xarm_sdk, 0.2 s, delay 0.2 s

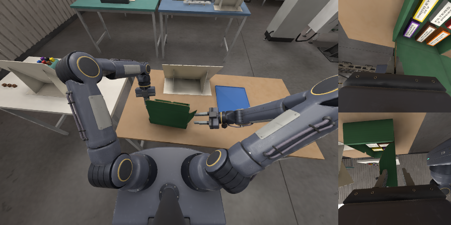R 336 -160 184, 18 89 -42, -98 18 -3, 41. L 421 132 181, -56 -5 -83, 9 -100 1, 2. Base. Head 0 60. Camera 39 -1 776, 50 0 -87, 0 -100 0
right.set_servo_cartesian([336.2, -160.5, 183.6, -176.5, 65.1, -97.4])
right.set_gripper_position(313)
left.set_servo_cartesian([421.4, 132.3, 180.5, 179.5, 33.9, 4.6])
left.set_gripper_position(17)
base.move(0.0, 0.0, 0.0)
head.move(0.1, 60.2)

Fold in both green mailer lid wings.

right.set_servo_cartesian([354.3, -123.9, 183.9, -176.8, 65.2, -97.5])
right.set_gripper_position(437)
left.set_servo_cartesian([421.4, 132.7, 180.0, 179.5, 33.7, 4.4])
left.set_gripper_position(0)
base.move(0.0, -0.1, 0.0)
